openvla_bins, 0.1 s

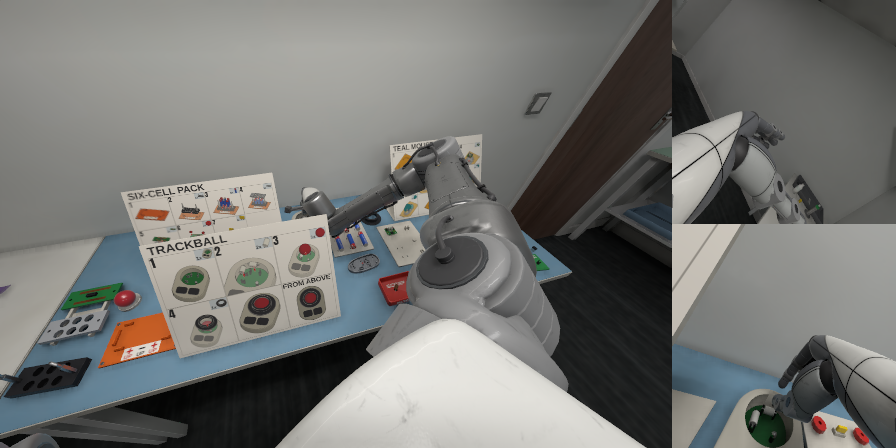R -126 -61 882, -26 44 86, -4 -90 44, 3, tips 16 37 134, 17 65 135, 7 47 75, -11 44 68. L -579 158 14, -94 -17 30, 34 -65 68, 104, tips 9 10 133, 25 -112 135, 6 -113 135, -11 -113 131. Base. Head -46 43. Camera 638, 0 -72 -69

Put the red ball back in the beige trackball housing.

128 128 128 128 128 128 10 128 128 128 128 128 128 128 128 128 128 128 128 128 128 128 128 128 128 255 128 128 128 128 128 128 128 128 128 128 128 128 128 128 128 128 128
